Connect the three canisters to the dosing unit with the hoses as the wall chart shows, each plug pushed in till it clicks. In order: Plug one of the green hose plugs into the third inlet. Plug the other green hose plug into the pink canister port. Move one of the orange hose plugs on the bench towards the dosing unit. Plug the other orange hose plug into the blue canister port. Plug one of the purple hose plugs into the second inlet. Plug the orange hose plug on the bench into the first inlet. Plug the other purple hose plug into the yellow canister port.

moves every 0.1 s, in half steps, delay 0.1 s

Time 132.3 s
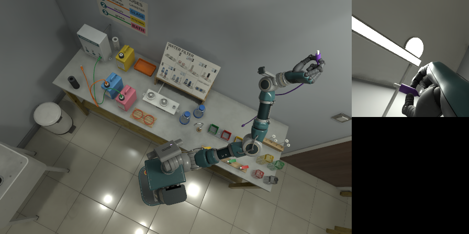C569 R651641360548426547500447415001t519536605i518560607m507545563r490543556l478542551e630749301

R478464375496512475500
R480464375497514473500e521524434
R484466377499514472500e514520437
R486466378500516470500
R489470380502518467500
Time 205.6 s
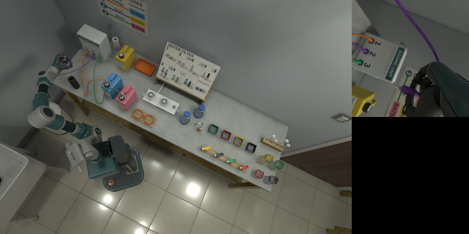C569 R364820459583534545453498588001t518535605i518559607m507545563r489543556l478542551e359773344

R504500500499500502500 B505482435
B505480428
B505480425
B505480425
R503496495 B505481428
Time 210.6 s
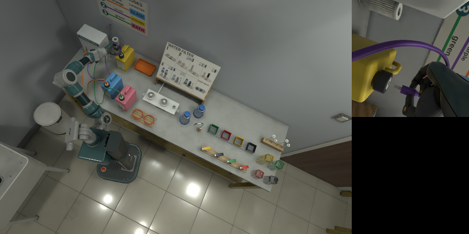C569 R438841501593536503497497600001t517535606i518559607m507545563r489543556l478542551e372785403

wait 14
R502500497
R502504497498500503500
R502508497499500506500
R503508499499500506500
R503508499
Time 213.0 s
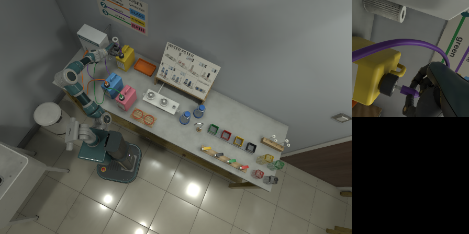C569 R438844501592539503497498600001t517536606i518559607m507545563r489543556l478542551e372786404

hold
hold
R504504497502502505500
R505506496
R505510496502500505500
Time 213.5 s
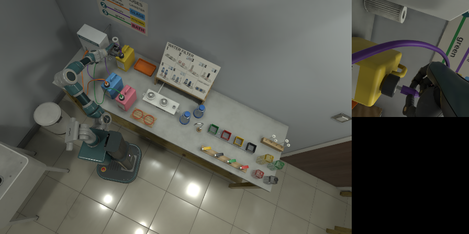C569 R438845501592540503498498600001t517536606i518559607m507545563r489543556l478542551e372786404

R502514497
R502518497
R502518497501500498500
R502522497
R502524497500500500500
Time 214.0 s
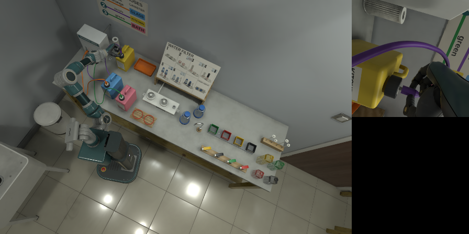C569 R438847501591541504498496600001t516536605i518559607m507545563r489543556l478542551e371788405

R505524496
R505524496500500500500
hold
hold
hold
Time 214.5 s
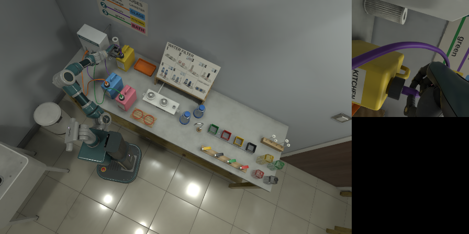C569 R438848501591540505497494600001t515536605i518560607m507545563r489543556l478542551e368791406

R505512496
R505508496
R505506496
R505504496
hold
hold
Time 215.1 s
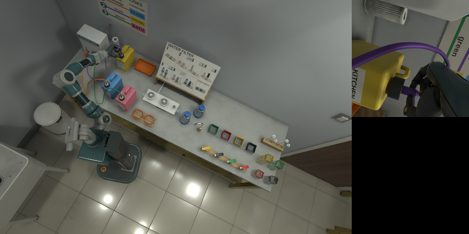C569 R438848501591541505497495600001t516536605i518559607m507545563r489543556l478542551e368790405

hold
R504498497
R504492497
hold
hold
hold
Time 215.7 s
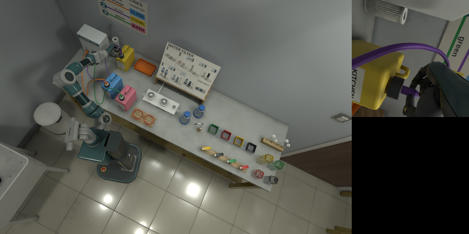C569 R438848501591541504497495600001t517536606i518559607m507545563r489543556l478542551e369789405

R502496497
Rt503516491i504484490m500499503r500499502l500499501
Rt502503498i501497497m500498507r500499504l501498505
Rt500493501i499507500m500499507r501498508l501498508
Rt500491501i499508500m499500506
Rt500491502i499507501m499500505l501500505
Rt500496500m500500504r500500504l501500503
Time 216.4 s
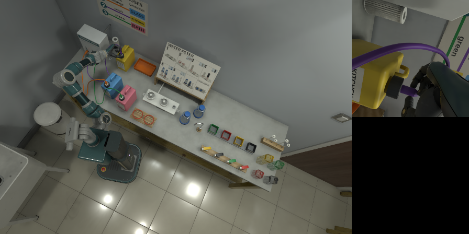C569 R438847501591540504497495600009t517530606i518565607m506543570r490540562l478539558e369789405

Rt500500499i500500501r500500505l500500503
Rt500501499i500499500r500500505l500500502
Rr499501504l500500501
Rl500500499
hold
Rl500500498
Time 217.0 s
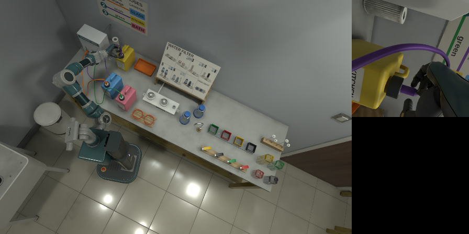C569 R438847501591540504497495600013t517527606i517567608m506543574r490539568l479539561e368789405

R501500498
R489494499r500501501
R476486498r501502500
R464476491
R454466484r500501499
R445456467e512464458
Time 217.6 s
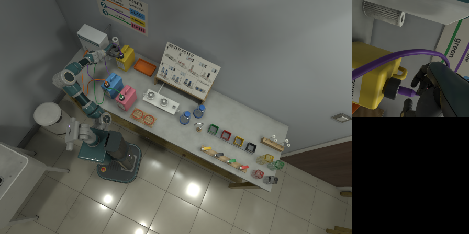C569 R433845500591541504498495600013t517527606i517567608m506543574r490541567l478539559e369786401

R442448452
R446442440
R450446433r501500499
R461458435
R468462439
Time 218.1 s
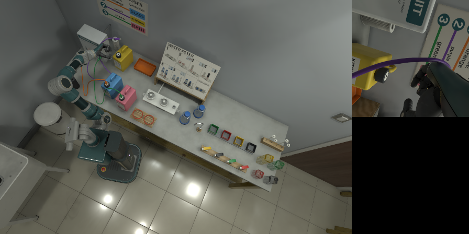C569 R419832487591540505497495600013t517527606i517567608m506543574r490541567l478539559e370777383

R476468443
R482472451e514482458
R485480464e520484472
R491484475r499499500e519486483
R497492485
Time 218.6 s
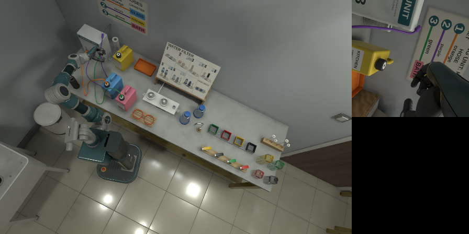C569 R413826475591541505497495600013t517527606i517567608m506543574r491541566l479539559e373772371

hold
hold
hold
hold
hold
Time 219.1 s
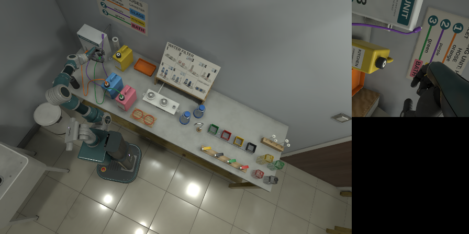C569 R413825474591541504497495600013t517527606i517567608m506543574r490540566l478539559e373772371

hold
hold
hold
hold
hold
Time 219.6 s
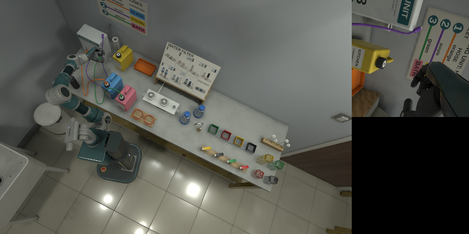C569 R413825474591541504497495600013t517527606i517567608m506543574r490540566l478539559e373772371

hold
hold
hold
hold
hold
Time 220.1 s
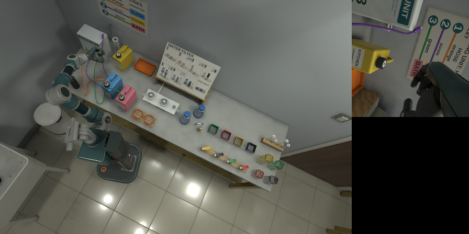C569 R413825474591541504497495600013t517527606i517567608m506543574r490540566l478539559e373772371

hold
R488490493499504506500t500498501i500502500
R475482491499508511500t500497501i500503500
R469484490498510512500t500497500
R471490491499510511500
